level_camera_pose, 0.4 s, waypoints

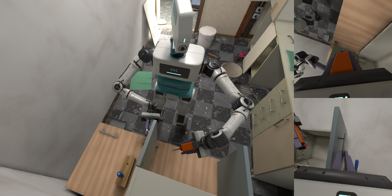R -48 928 350, -12 -27 -95, -99 0 13, 12. L 159 927 257, -54 84 9, 16 21 -96, 42. Base. Camera 1187, -5 83 56, 100 6 0
R488732338488473405401500513012 L540732314446584509516521404042 B500500500

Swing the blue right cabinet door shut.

R500732334495474404400499506010 L554738309477597499522504403032
